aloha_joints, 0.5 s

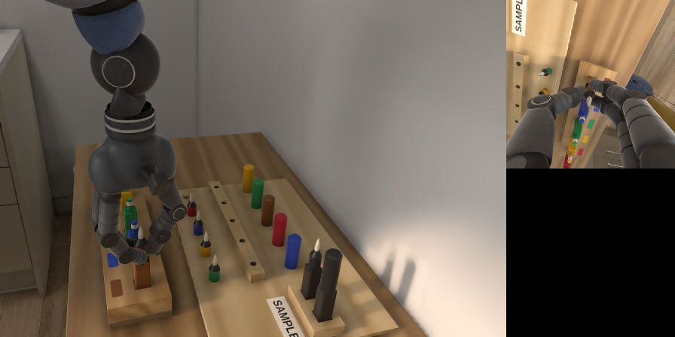R joints 120 34 -119 124 -67 14 -31, 629 -142 112, 0 0 -100, -89 -46 0, 4, tips 0 -19 177, 15 6 175, -15 7 176. Torso joints 592. Camera 718 -651 517, 11 87 -47, 99 -9 6
[2.093, 0.595, -2.082, 2.161, -1.172, 0.238, -0.544, 0.02, 0.000, -0.019, 0.177, 0.015, 0.006, 0.175, -0.015, 0.007, 0.176, 0.592]

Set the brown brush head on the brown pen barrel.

[2.061, 0.610, -2.037, 2.159, -1.212, 0.229, 0.421, 0.00, 0.000, -0.009, 0.174, 0.015, -0.001, 0.172, -0.015, -0.002, 0.173, 0.592]
